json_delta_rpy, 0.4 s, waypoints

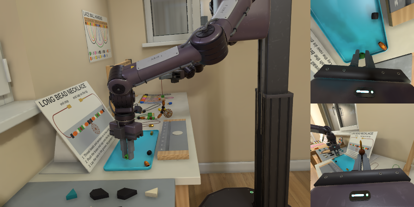R 406 -174 232, 71 70 -1, 70 -71 -1, 4. L 505 370 44, 3 1 -100, -89 45 -3, 17. Base. Camera 305 1141 417, 11 -96 -24, -99 -9 -8

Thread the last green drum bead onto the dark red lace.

{"right": {"position": {"x": -0.1, "y": -0.9, "z": 0.4}, "grip": 0.00}, "left": {"position": {"x": -22.5, "y": -82.4, "z": 50.0}, "rotation": {"roll": 4.5, "pitch": -15.3, "yaw": -13.8}, "grip": 0.09}, "base": {"forward": 0.6, "left": -0.4, "turn_left": 0.0}}
